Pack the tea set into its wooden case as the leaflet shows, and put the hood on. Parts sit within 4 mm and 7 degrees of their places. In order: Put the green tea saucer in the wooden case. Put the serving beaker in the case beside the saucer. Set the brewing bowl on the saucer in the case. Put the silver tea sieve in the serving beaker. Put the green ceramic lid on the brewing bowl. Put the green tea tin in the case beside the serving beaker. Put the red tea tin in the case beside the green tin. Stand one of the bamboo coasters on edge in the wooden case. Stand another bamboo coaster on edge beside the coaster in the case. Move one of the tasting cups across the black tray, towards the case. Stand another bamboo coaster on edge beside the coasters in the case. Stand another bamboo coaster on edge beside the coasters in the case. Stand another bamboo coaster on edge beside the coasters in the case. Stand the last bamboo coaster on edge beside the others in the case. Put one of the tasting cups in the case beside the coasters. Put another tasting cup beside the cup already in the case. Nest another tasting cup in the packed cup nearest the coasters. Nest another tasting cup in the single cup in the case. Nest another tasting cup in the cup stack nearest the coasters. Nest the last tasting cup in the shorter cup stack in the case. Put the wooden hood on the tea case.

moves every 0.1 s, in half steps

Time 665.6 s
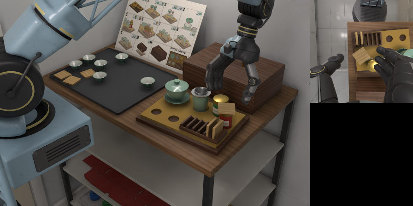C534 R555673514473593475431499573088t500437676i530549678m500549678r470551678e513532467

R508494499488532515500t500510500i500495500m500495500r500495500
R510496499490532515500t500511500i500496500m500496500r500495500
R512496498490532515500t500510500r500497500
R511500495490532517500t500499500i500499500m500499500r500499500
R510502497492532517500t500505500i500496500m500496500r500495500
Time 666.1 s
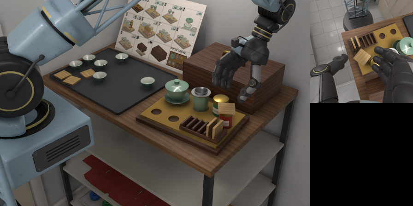C534 R557672514453585477455500589074t500448676i530545678m500545678r470545678e520542468

R510504497494532517500t500501500i500499500m500499500r500499500
R510504497494532517500t500505500
R511506495496532518500t500501500r500501500
R508508497496532518500t500508499i500497500m500497500r500497500
R506510497497532520500t500501500i500501500m500501500r500501500
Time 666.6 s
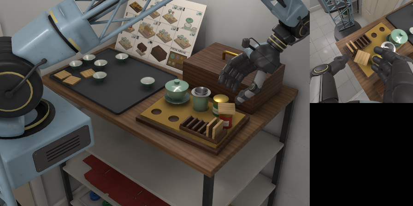C534 R559673514436576489483500598066t500453676i530542678m500543678r470543678e527552465

R506510497497532520500t500502500i500501500m500499500r500499500
R505514495500532518500m500502500r500501500
R505512495502534518500m500501500r500501500
R503512494502534518500
R503514496502532518500
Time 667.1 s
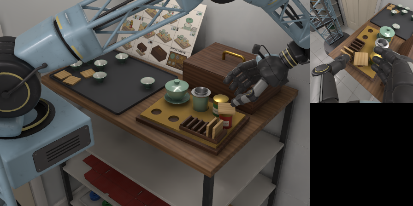C534 R560676513424564509512500599067t500453676i530544678m500544678r470544678e533562458

R500524498504526515500
R500530498505520511500
R500538498503512506500
R500538500
R498524500
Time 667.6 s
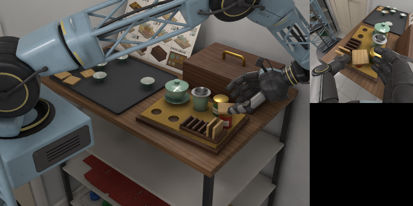C534 R560684513421558520524500597067t500453676i530544678m500544678r470544678e538570453

R498508500
hold
R500500500
R500502500
R500510500498500500500
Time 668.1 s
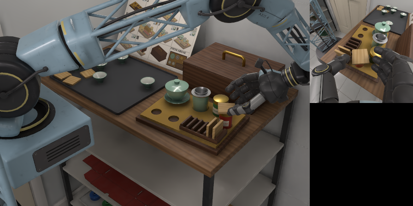C534 R560685513421558520524500597067t500453676i530544678m500544678r470544678e538571453

R500520500
R500526500
R500524500
R500514500
R500504500
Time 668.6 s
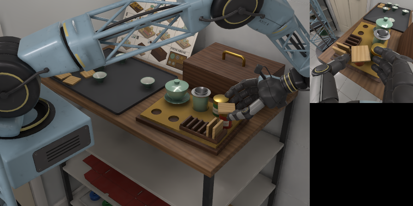C534 R560690513421558520524500597067t500453676i530544678m500544678r470544678e539575454

hold
hold
Rt500504500i500497500m500497500r500497500
Rt500507500i500493500m500493500r500493500
Rt500510500i500490500m500490500r500490500
Rt500502500i500499500m500499500r500499500
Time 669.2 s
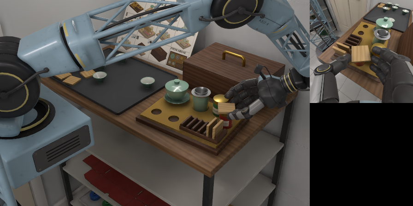C534 R560690513421559520524500597054t500460676i530537678m500537678r470537678e539574453

Rt500506499i500497500m500497500r500497500
Rt500510498i500496499m500495499r500496499
Rt500512497i500494499m500493499r500494499
Rt500510498
Rt500510498i500496499m500489498r500496499
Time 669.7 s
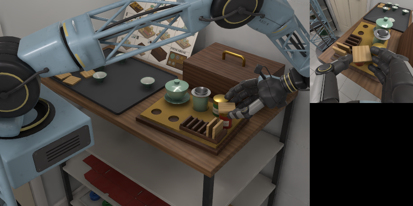C534 R560690513421559520524500597052t500464675i530532677m500539678r470532677e539574453

Ri500496500m500488498r500496500
R500498500m500487498
R500496500
R498490500499500496500t500508499m500489499
R498478500497504490500t500507499i500501500r500501500e485452504
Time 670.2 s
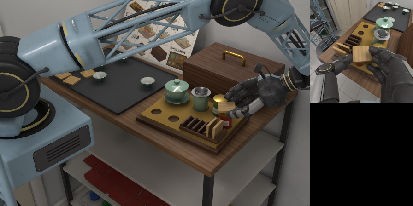C534 R560689513423560519525500597052t500465675i530529677m500540679r470529677e538573453

R496468499492506483500t500505499m500490498
R492466497487508476500t500504499i500502500m500490498r500502500
R488468496482510471500t500503499m500491498
R484470496480510469500t500503500
R482474496478508469500t500505499m500490498
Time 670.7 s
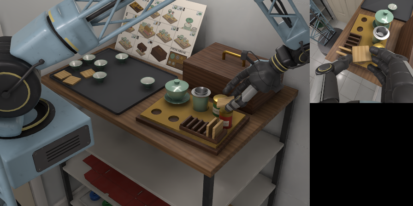C534 R558681512440578516533506594052t500463676i530531677m500539678r470531677e528550456

R480478495476506471500t500507499m500489498
R478482495476506471500i500499500r500499500
R476486495476506471500t500508499
R475488493476504471500
R474490495478502469500t500507499m500491499
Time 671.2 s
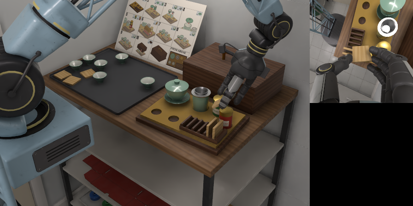C534 R553678510464593501542516590052t500464676i530530677m500539678r470530677e512530466

R474492495480502467500
R473494492480502465500t500505499i500501500m500492499r500501500
R473496492483502463500t500504499
R471498494487502464500i500502500r500502500
R471500492491504462500t500503499
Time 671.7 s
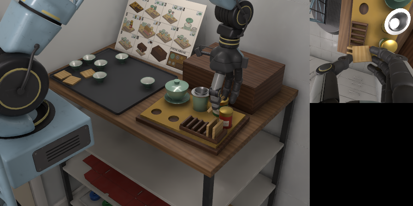C534 R546677508494599489549513586052t500463676i530531677m500539679r470531677e492517478

R471502490493504463500t500504499m500491498
R473502492497504465500t500505499m500490498
R474502495498502467500t500507498i500499500r500499500e427484547
R479504493500504472500t500508498i500498500r500498500e431492549
R481506493499504476500m500490498e430500557
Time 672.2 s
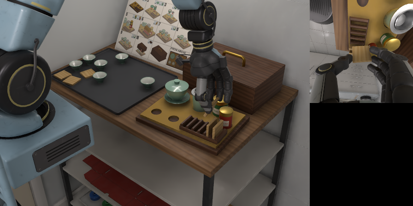C534 R541678505521597488554499584052t500463676i530531677m500538678r470531677e473511489

R482506496499504478500e431508562
R482508496499504478500
R485508494501504478500t500506499m500491499
R485510494501506478500i500501500r500501500
R486512496499506480500m500492499
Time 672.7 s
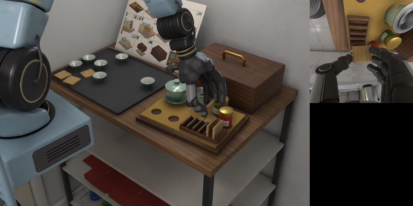C534 R537680504539591488557487581052t500464676i530530677m500539679r470530677e455515504

R486514496497506479500t500505499m500491498
R486516496497506477500m500490498
R488518498495506475500t500506499
R490522499493508477500
R494526501494506481500
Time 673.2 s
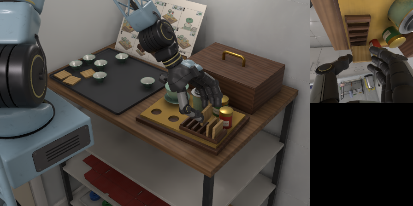C534 R535684503554582482558478578052t500463676i530531677m500538678r470531677e433531525

R498526500496504487500
R500516498497502494500
hold
hold
R498506498
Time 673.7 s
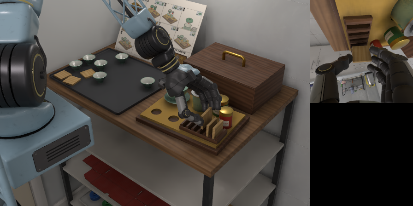C534 R534687503557580481558477578052t500463676i530531677m500538678r470531677e426540532

R498510498500500498500
R498514498
R498518498
R498520498
R498520498498500502500
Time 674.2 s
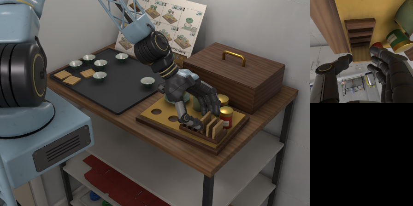C534 R534691503558579480558477578052t500463676i530531677m500538678r470531677e426544535

R500518502493500505500
R505516507489500509500
R505510505
R502504502497500504500
hold
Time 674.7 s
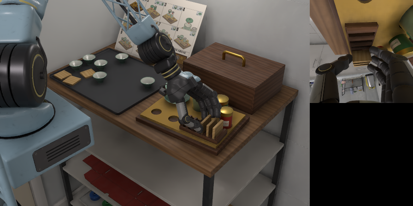C534 R534694503554580476559484579052t500463676i530531677m500538678r470531677e429546536

hold
R500500498t500505499m500493499
R498500498t500502500m500497500
Rt500499500m500501500
Ri500501500r500501500
Rt500499500i500502500m500501500r500502500
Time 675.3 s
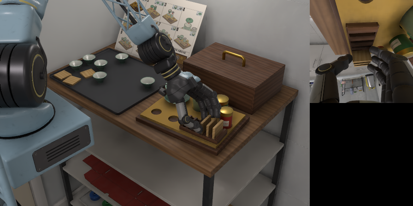C534 R534694503554581476559484579055t500462676i530531677m500540679r470531677e429546535

Rt500499500
Rt500497500i500504500m500503500r500504500
Rt500493499i500509500m500507499r500509500
Rt500494500i500509501m500505500r500509501
Rm500502500
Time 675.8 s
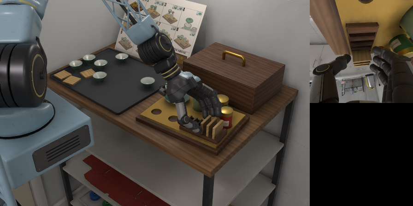C534 R534694503554581476559484579066t500456676i530540678m500546678r470540678e429546535

R500496500
R500490500m500498500
R500480498i500501500m500497500r500501500
R500472498
R500470498
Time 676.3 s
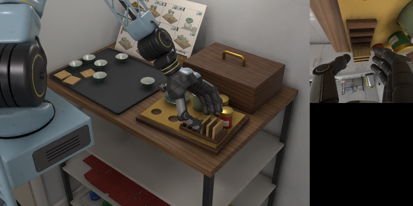C534 R534690503554581476559484579064t500456676i530542678m500543679r470542678e429542533

R500476500
R500486500
hold
hold
hold
Rt500497501i500505501m500502500r500505501
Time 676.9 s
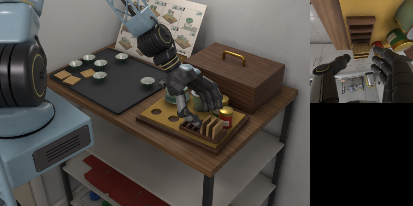C534 R534687503554581476559484579064t500456676i530542678m500543679r470542678e428539532

Rt500487504i500520502m500514503r500519502
Rt500468504i500554496m500531503r500554496
Rt500458500i500560489m500536501r500560489
Rt500465496i500557478m500533496r500558478
Rt500480496i500529485m500520496r500528486
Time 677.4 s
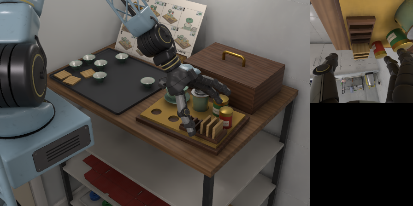C534 R534687503554581476559484579147t500414678i530612666m500584680r470613666e428539532

Rt500491497i500515490r500515489
Rt500495498i500509493r500508493
Ri500506495
R496488503500498500500t500502499m500497500
R487470510502492502500t500506500m500493500
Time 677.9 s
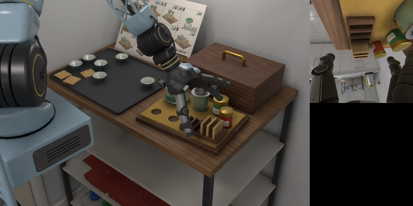C534 R534686504554581477558484580152t500410676i530624657m500588678r470624657e427539531

R464460526501486506500t500509500m500490500
R440466542501480508500t500510500m500490500
R423480560503474508500t500510500m500490500
R417492566503472508500t500508499m500490499
R417498564503472510500t500507499m500490499
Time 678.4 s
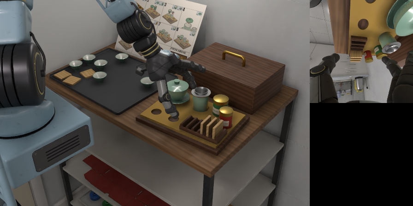C534 R516680517552585490541486590124t500424676i530625657m500571678r470624657e417526522

R419498564502472512500t500506500m500490500
R419498564500472512500t500506500m500490500
R417500566500470512500t500507500m500489500
R417500566500468512500t500509500m500488500
R417498566500468514500t500509500m500488500
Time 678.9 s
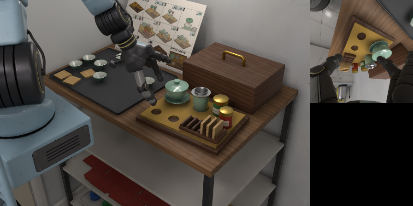C534 R494679534544590503517489598098t500433676i530625657m500555678r470624657e410517513

R419498566500468514500t500509500m500488498
R419498566498468514500t500509500m500489493
R419500564498466514500t500509500m500492492
R419498566498466514500t500509500m500496494
R419500566496466514500t500509500m500498496
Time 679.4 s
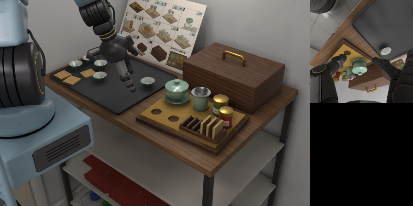C534 R471679551532594512488492599072t500445676i530625657m500541670r470624657e413511506

R418498568496466514500t500509496
R418498568494466513500t500510491m500499498
R421498566494468513500t500505497m500496498
R420500568494468513500t500507502i500495504m500489497r500495504
R418500568494466511500t500502496i500500499m500501500r500501500
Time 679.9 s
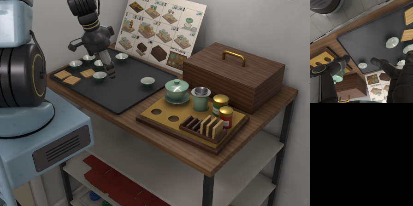C534 R449679568519597514459495591054t500457673i530622659m500534666r470622659e421509505

R418500568492466511500t500504497i500501500m500499500r500501500
R418500568492468511500t500506496i500497503m500496499r500496503
R420506568492470511500t500500496i500502499m500503501r500500499
R418510568492470511500t500498497m500505501r500502498
R418518568491470509500r500508493
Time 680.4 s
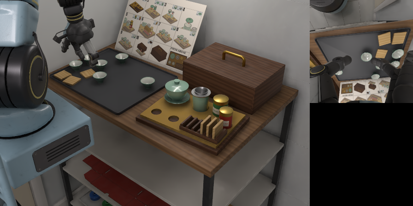C534 R427680585507599510435497576054t500460666i530625657m500538667r470620661e428515511

R421528566491470507500r500505496
R425544561493472507500r500504496
R434558556493472507500r500501499
R450570546493474505500
R464578531493478505500
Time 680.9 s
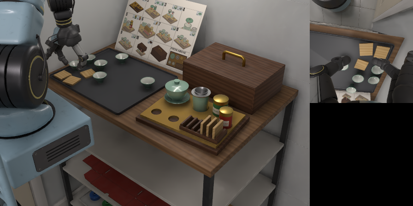C534 R409694599502600502418500558058t500458666i530625657m500539667r470625657e429532526

R478574517496484503500
R493560507497488504500
R500538502500492502500
hold
R498502498
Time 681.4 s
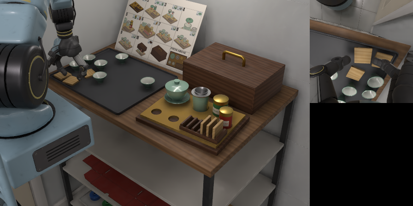C534 R407705601500600500414500551058t500458666i530625657m500539667r470625657e431544534

hold
hold
R502508500
R502514500
R500518500
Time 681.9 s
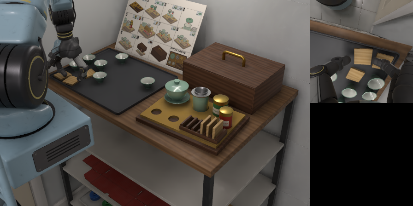C534 R407707601500600500414500551058t500458666i530625657m500539667r470625657e430545535

R500514498
R507508495
R513502494
R515500492
R513500490
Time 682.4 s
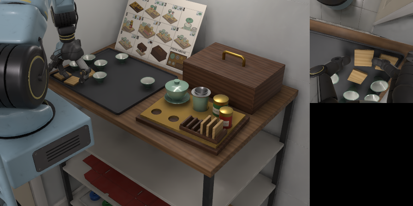C534 R410709599500600500414500551058t500458666i530625657m500539667r470625657e431545535

R509500493
hold
R498496502505502507500
R494496503508502513500
R497502504507500511500
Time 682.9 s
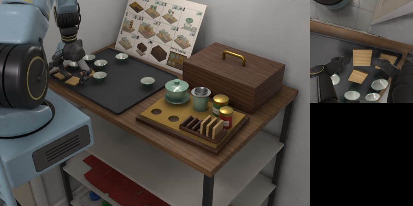C534 R410708599494600504415493552058t500458666i530625657m500539667r470625657e436544534

R498512502
hold
hold
hold
R500506498t500502497m500498497
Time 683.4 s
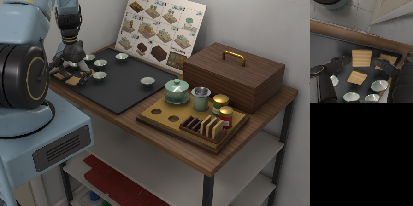C534 R409710599494600504415492551058t500458665i530625657m500539667r470625657e437545534

R500510498t500505493m500495493
R500512500m500495493
R500510500m500495496
Rm500500499
Rt500499505i500499501m500498500r500499501
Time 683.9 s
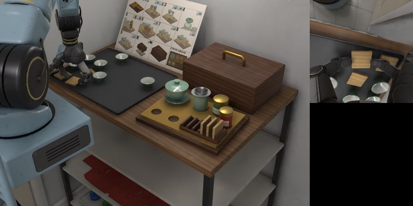C534 R409711599493600504415492551048t500463657i530625657m500534660r470625657e437547535

Rt500500506i500497503m500495499r500496503
R500500500i500495504r500495504
R500496500t500503500i500495504m500494498r500494505
R500492500t500504497i500495504m500493498r500492506
R500482498t500505496i500492506m500492497r500492506
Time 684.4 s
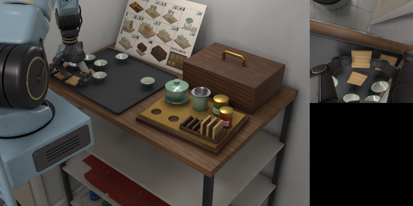C534 R409710599493600504415492551046t500463661i530618662m500533660r470616664e437546534

R500472498i500492506m500492497r500492506
R502456498t500505497i500492505m500491497r500492505
R506438499500498500500t500506497i500493504r500493505
R520416488500496500500i500493504m500490497r500494504
R535406476500494500500t500507497i500492505m500489496r500494504
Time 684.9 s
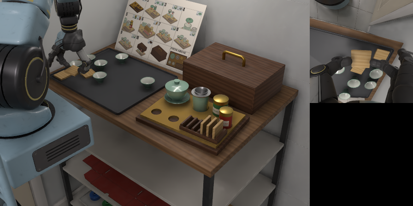C534 R412694598493600505414492550046t500463660i530606670m500533660r470606671e440536528

R557412465498494500500
R573430455498494500500t500508497i500492504m500487496
R585450449498492500500r500497501
R592464444498492500500i500495502
R597476440498494500500i500497502r500497501
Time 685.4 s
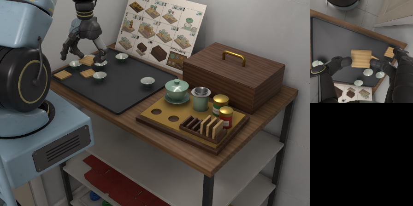C534 R432679586494600504410493544046t500463660i530597675m500532661r470600674e453521512

R597484440498494498500r500495502
R599494440496492497500
R596498442496492497500
R597500440498492500500
R597498440500492500500
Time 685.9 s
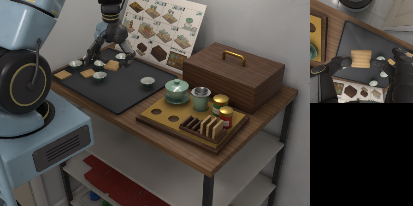C534 R456678572495600503408494538046t500463660i530596676m500532661r470596676e467516500

R597498438498492498500
R599500440498492498500
R597502440498492498500
R599500440498492498500
R597498440498492498500
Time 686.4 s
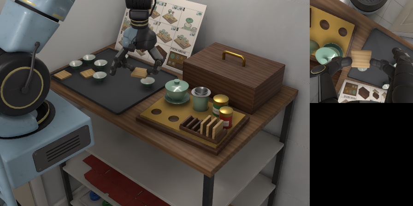C534 R482678557496600502405495531046t500463660i530596676m500532661r470596676e480515487

R595500440498492498500
R597500440498492498500
R597500440498494498500
R597500440500494498500
R597500440500492498500
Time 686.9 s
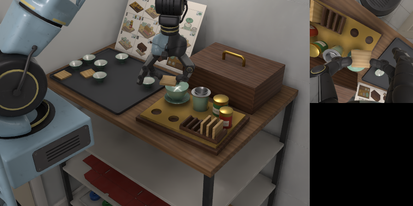C534 R507678542497600501403497524046t500463660i530596676m500532661r470596676e492515474

R599500440498492498500
R597500440498494498500
R594500442500494498500
R597500440500494498500
R597500440498492498500
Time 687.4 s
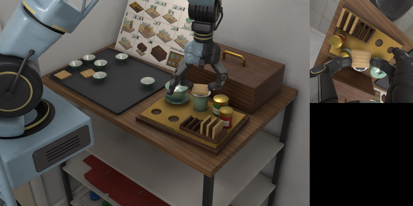C534 R533678527498600501402498518046t500463660i530596676m500532661r470596676e503518460

R594504442498494498500
R586516447500494498500
R574530455500496498500
R548540472500496498500
R520540488
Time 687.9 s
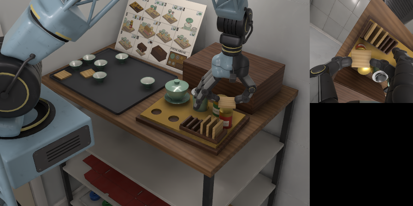C534 R554685514499600500401499512046t500463660i530595676m500532661r470596676e513526451

R502524498
R500508500
hold
R500498500500500498500
hold
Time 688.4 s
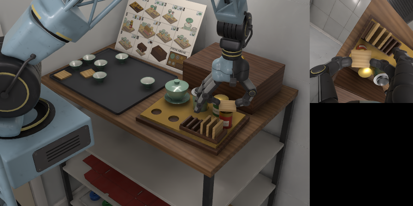C534 R554687514500600501401500512046t500463660i530595676m500532661r470596676e514527452

hold
R498510500
R498520498
R498516500
hold
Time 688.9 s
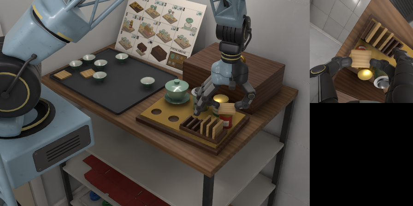C534 R554689514500600500401500512046t500463660i530595676m500532661r470596676e515529453

hold
hold
R500498500t500506497m500491497
R500496498t500502499m500497499
R500492500t500500501m500501500
R500490500t500499500
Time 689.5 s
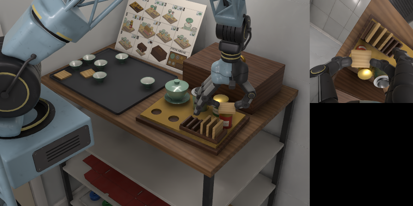C534 R554688514500600501401500512046t500463660i530595676m500533661r470596676e515528453

R500486500t500499501
R498482500t500497505i500510495m500505504r500510495
R500476500t500493511i500517490m500508509r500517491
R500470500t500491513i500517490m500506510r500517490
R500470500t500494508i500515489m500506509r500516489
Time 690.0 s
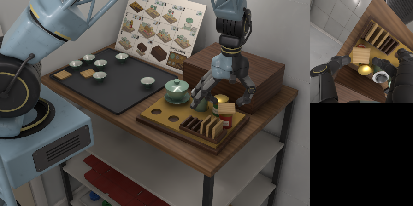C534 R554683514500600500401500512061t500456669i530610668m500541669r470610668e513525451

R498472500t500495503i500513490r500513490
R500482500t500500499i500510492m500502502r500510492
Rt500500499
Rt500503498i500503497
Rt500503498
